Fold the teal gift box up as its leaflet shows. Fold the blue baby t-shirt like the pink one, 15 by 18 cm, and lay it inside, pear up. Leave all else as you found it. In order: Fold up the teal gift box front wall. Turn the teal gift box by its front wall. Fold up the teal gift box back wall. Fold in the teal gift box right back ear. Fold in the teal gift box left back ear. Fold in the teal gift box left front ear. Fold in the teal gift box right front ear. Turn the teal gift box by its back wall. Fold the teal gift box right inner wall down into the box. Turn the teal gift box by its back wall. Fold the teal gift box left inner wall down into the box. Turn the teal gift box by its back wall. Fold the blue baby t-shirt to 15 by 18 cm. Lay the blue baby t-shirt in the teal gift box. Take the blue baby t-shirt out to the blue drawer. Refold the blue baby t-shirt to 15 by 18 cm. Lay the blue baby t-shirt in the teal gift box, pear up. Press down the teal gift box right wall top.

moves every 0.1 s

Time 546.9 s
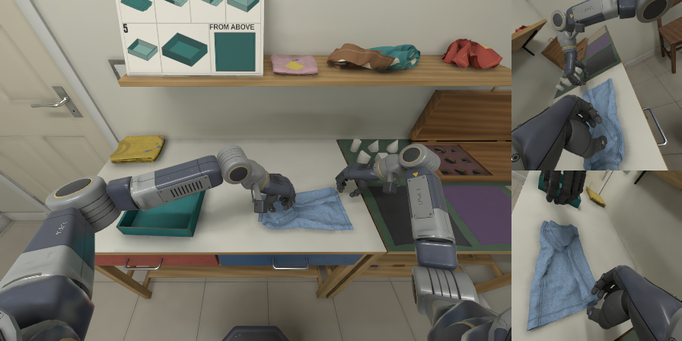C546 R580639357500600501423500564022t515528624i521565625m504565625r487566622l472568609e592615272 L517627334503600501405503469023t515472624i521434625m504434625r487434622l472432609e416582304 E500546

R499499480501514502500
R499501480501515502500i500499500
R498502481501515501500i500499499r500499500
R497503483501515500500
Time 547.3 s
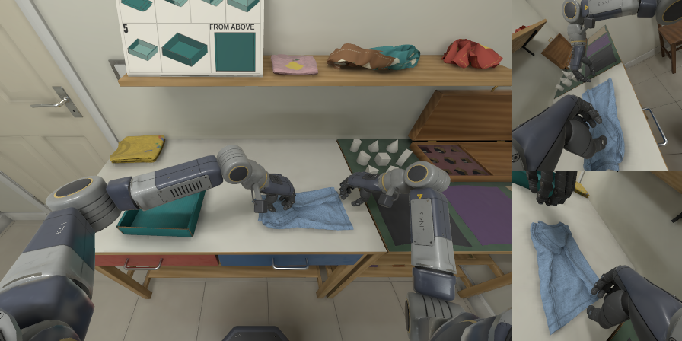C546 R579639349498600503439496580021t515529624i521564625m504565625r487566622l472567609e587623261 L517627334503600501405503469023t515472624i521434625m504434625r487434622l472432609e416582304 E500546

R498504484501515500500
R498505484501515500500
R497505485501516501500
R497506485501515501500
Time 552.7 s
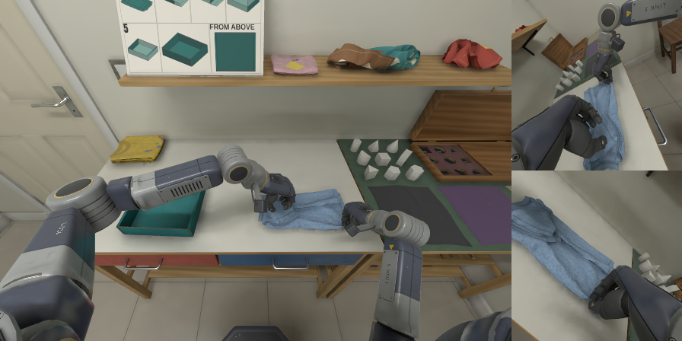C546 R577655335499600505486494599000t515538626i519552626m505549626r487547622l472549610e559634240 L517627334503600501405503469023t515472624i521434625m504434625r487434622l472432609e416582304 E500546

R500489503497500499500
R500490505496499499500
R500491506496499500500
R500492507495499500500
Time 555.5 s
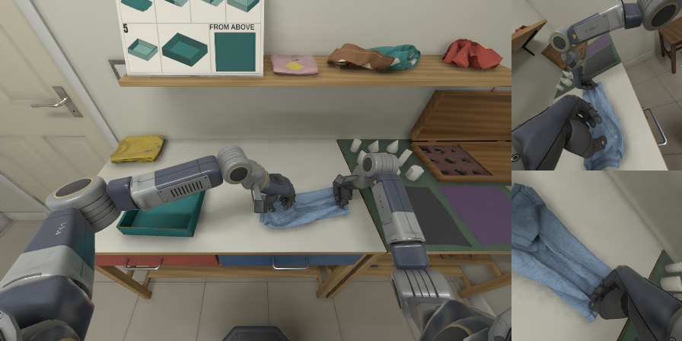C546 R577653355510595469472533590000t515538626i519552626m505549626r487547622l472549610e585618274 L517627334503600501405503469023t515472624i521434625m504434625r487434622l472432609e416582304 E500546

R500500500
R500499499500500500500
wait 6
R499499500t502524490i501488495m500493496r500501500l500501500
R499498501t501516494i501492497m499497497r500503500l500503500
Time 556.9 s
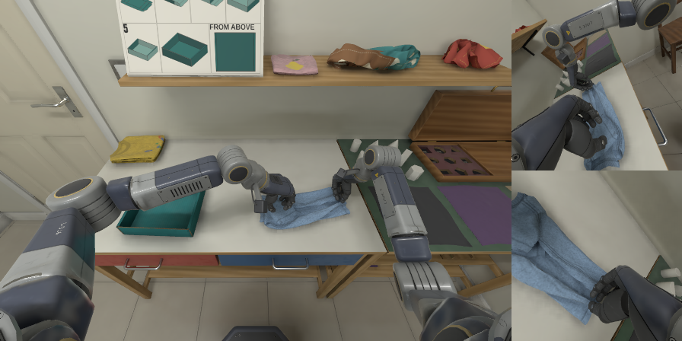C546 R577647357510595471468531590009t515535624i521559625m504560625r488557622l472560610e586615277 L517627334503600501405503469023t515472624i521434625m504434625r487434622l472432609e416582304 E500546

R495483503505490502500t500492500i500508500m500507500r500508500l500507500
R494483503506488503500i500504500l500506500
R494483504506487503500t500496500i500504500m500504500r500505500l500505500
R493484505506486503500t500497500m500503500r500504500l500504500
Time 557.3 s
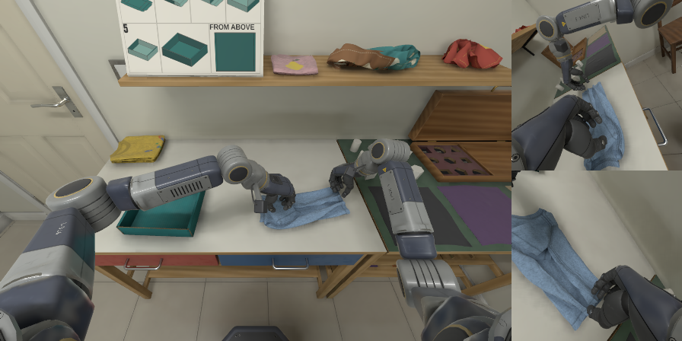C546 R575640360511598481451521584020t515529624i521565625m504565625r487565622l472567610e587614278 L517627334503600501405503469023t515472624i521434625m504434625r487434622l472432609e416582304 E500546

R491485505506486504500
R490486505506486504500t500498500i500502500m500502500l500502500
R489486506505486504500
R487487506504486504500t500498500r500501500l500502500
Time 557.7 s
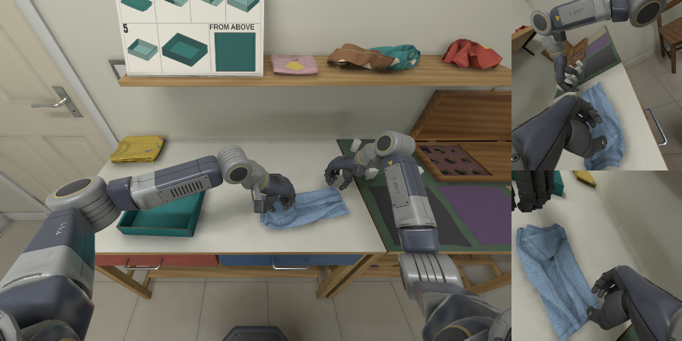C546 R570634363507599491433511573025t515527624i521567625m504567625r487567622l472569610e588612280 L517627334503600501405503469023t515472624i521434625m504434625r487434622l472432609e416582304 E500546

R486488506503486504500
R486489507503486504500i500501500m500501500r500501500
R486490507503487503500
R487490506503487503500t500499500i500501500m500501500r500501500l500501500
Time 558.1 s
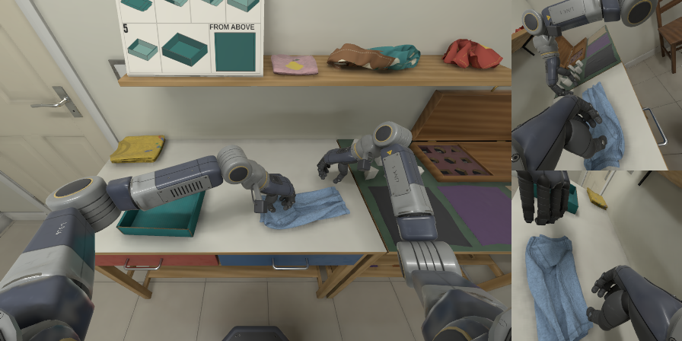C546 R564630367504600497418505558027t515526624i521568625m504568625r487568622l472570610e588608285 L517627334503600501405503469023t515472624i521434625m504434625r487434622l472432609e416582304 E500546

R487490505503488503500m500501500
R489492505502490503500
R493495503501494502500
hold
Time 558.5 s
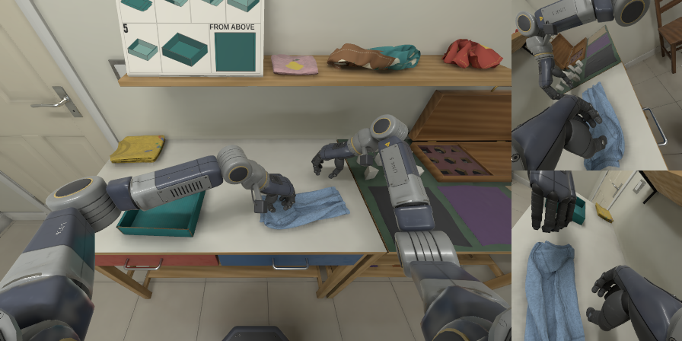C546 R560627369500600500412500547028t515526624i521568625m504569625r487569622l472571610e587604289 L517627334503600501405503469023t515472624i521434625m504434625r487434622l472432609e416582304 E500546

hold
hold
B500496500
B500485500
B500470500
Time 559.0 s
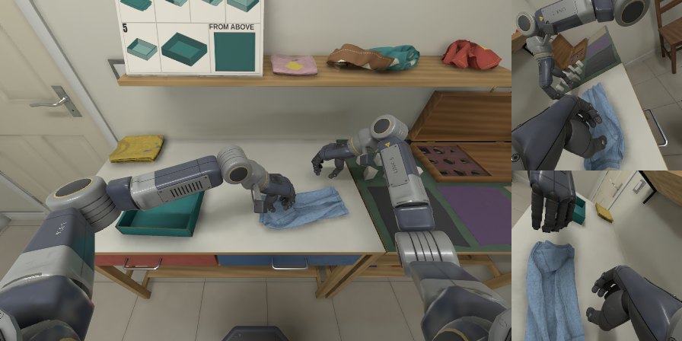C546 R561627369501600500412501547028t515526624i521568625m504569625r487569622l472571610e589604289 L518627334504600501405504469023t515472624i521434625m504434625r487434622l472432609e418582304 E500546

B500457500
B500450499
R504500499 B500449499
B500455500
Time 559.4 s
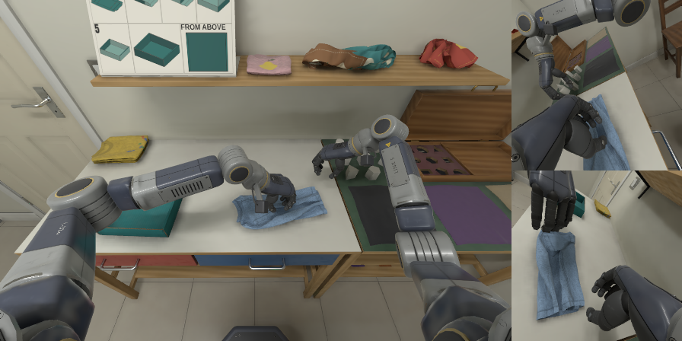C546 R560628369500600500412500547028t515525624i521568625m504569625r487569622l472571610e586604289 L517627334503600501405503469023t515472624i521434625m504434625r487434622l472432609e415582304 E500546

B500465500
B500479500
hold
hold
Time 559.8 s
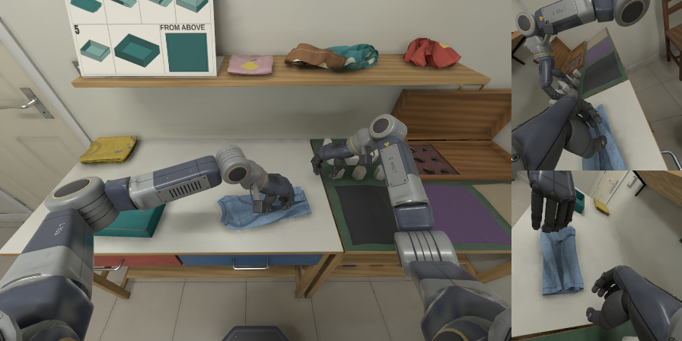C546 R559627369500600500412500547028t515525624i521568625m504569625r487569622l472571610e585604289 L516627334503600501405503469023t515472624i521434625m504434625r487434622l472432609e414582304 E500546

hold
hold
hold
hold
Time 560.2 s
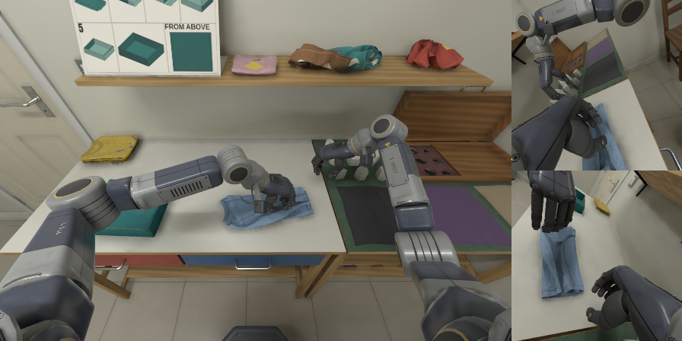C546 R560627369500600500412500547028t515525624i521568625m504569625r487569622l472571610e588604289 L518627334503600501405503469023t515472624i521434625m504434625r487434622l472432609e417582304 E500546

hold
hold
hold
R496502500500497500500 L507502503500501501500
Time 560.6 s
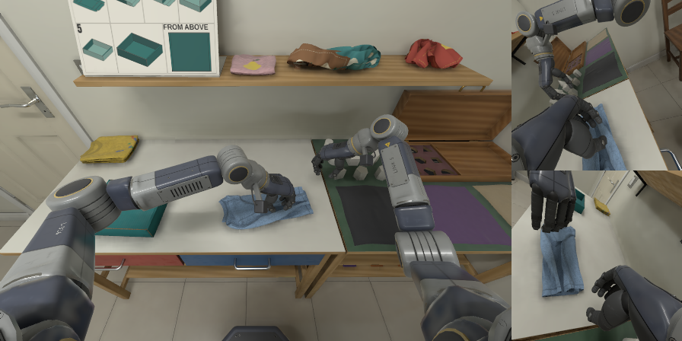C546 R560627369500600500412500547028t515525624i521568625m504569625r487569622l472571610e587604289 L517627334503600501405503469023t515472624i521434625m504434625r487434622l472432609e416582304 E500546

R494505502501494501500 L516505507500503501500t500501500i500499500r500499500l500499500
R493506504501492501500 L520507509500504502500
R493506504500492501500 L520507510499504502500t500501500i500499500m500499500
R492506503500492501500 L520506510500504502500i500499500l500499500
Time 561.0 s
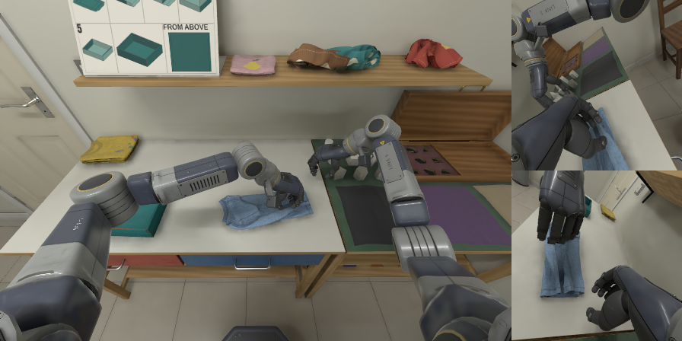C546 R557630371499600500407499538028t515525624i521568625m504569625r487569622l472571610e585602291 L525630338500600500403500474024t515473624i521434625m504434625r487433622l473431609e426582308 E500546

R491506503501491501500 L521507510500504502500t500501500i500499500m500498500r500499500l500498500
R492507503501490501500 L522508510500504502500i500499500
R491508503501490502500 L522508511500504502500t500502500i500499500r500498500e529497505
R491508504501491502500 L521508511500504501500i500499500e530498504
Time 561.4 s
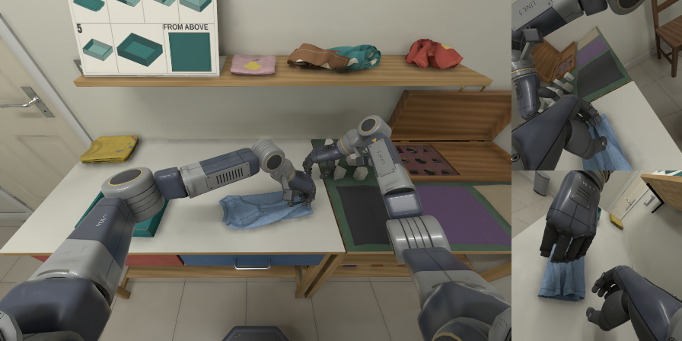C546 R554634373496600501403496524028t515525624i521568625m504569625r487569622l472571610e583600295 L535634343497600499402497480027t515474624i521432625m504432625r487432622l473429609e439581311 E500546

R491509503500491501500 L520510510500504501500e531500502
R491512501500492501500 L518514508500504502500
R490515500501492501500 L516516507500503502500
R490518499501493501500 L514517505500502501500
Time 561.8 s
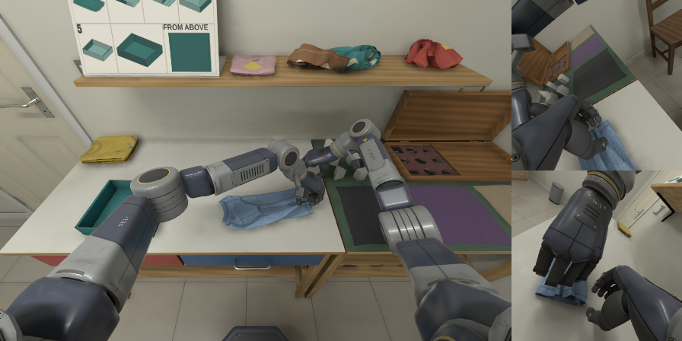C546 R550640374494600500401494511028t515525624i521568625m504569625r487569622l472571610e579597299 L543640347494600499401493486028t515475624i521432625m504432625r487431622l473429609e452582311 E500546

R491518499500494501500 L512517505501502500500
R491518498500495501500 L510518505501502500500
R492516498500495501500 L509516504500502501500
R495510498 L506509502
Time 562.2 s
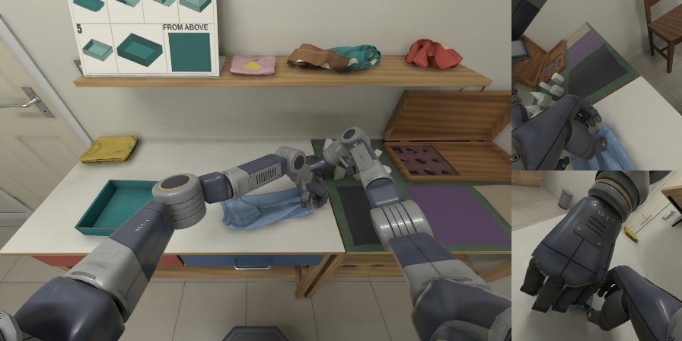C546 R547648374493600500400493502028t515525624i521568625m504569625r487569622l472571610e575596301 L549648350492600499401492489028t515475624i521432625m504432625r487431622l473429609e462585308 E500546

hold
hold
hold
hold
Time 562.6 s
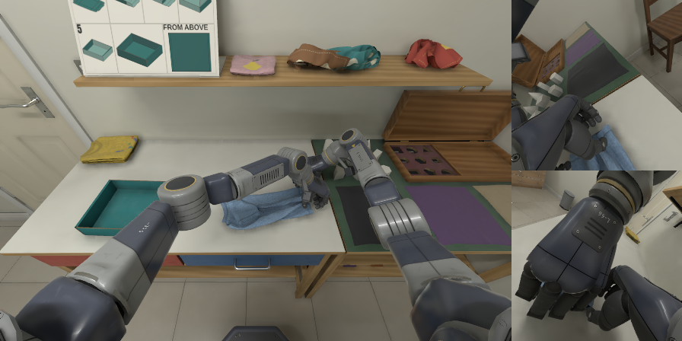C546 R546649374492600500400492502028t515525624i521568625m504569625r487569622l472571610e575596301 L549649350492600499401492490028t515475624i521432625m504432625r487431622l473429609e463585308 E500546

hold
R498499498
hold
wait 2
R499502498 L498503498
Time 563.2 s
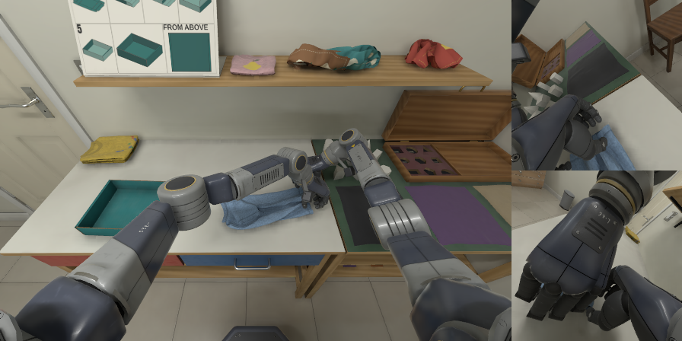C546 R546649374492600500400492502028t515525624i521568625m504569625r487569622l472571610e575596301 L549649350492600499401492489028t515475624i521432625m504432625r487431622l473429609e463585308 E500546

R499506498 L498506498
R498508498 L498508499
R498507498 L498508499
R498507498 L498507498
